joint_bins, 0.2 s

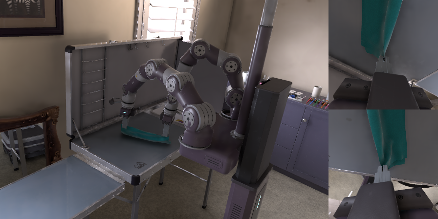R joints -24 19 40 107 -3 10 6, 357 -59 871, 7 2 -100, 36 -93 1, 2. L joints -17 55 15 64 1 39 -141, 573 28 871, 11 -5 -99, -38 92 -8, 2. Torso joints 724. Base. Camera -388 1137 1580, 50 -78 -37, -81 -58 11

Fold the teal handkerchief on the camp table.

118 137 130 121 125 127 140 3 132 129 131 131 126 125 126 5 128 128 128 128
